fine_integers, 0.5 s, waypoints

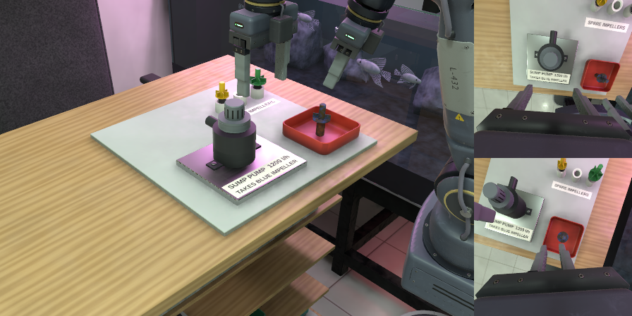R 382 103 158, 30 9 -95, 30 -95 0, 24. L 423 259 192, 0 0 -100, -5 -100 0, 81. Camera -74 874 549, 56 -62 -54, -74 -67 0
38222,10317,15844,-30235,-4639,-4855,2372,42305,25890,19246,31378,-718,-27,8121

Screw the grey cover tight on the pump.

done
